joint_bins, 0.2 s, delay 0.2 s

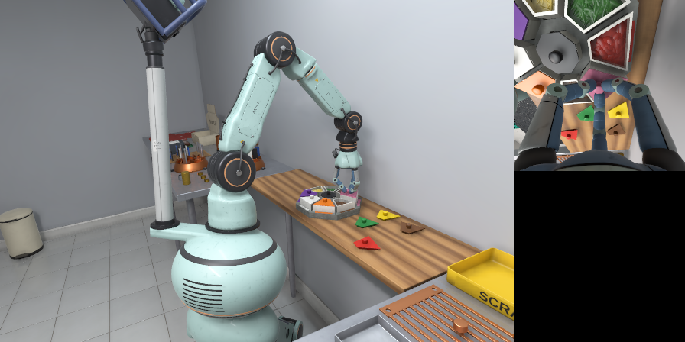R joints 45 18 115 11 40 28, 289 -305 71, 1 -1 -100, 15 -99 1, 10, tips 0 -14 145, 11 6 144, -11 7 144. Torso joints 217. Camera -854 -420 512, 88 36 -29, 36 -93 -9

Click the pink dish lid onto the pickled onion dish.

128 130 129 129 125 128 0 128 126 130 132 130 130 124 130 131 128
